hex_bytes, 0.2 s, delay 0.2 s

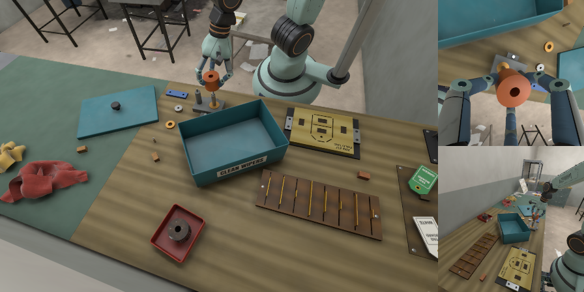R -53 477 578, -22 96 -15, -88 -13 45, 49, tips 0 -31 145, 29 17 145, -29 16 146. Base. Camera 619, -5 84 54, 100 6 0

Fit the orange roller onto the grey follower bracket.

7E57DC8C67C8852803C1C800800800800800800800800800800800800
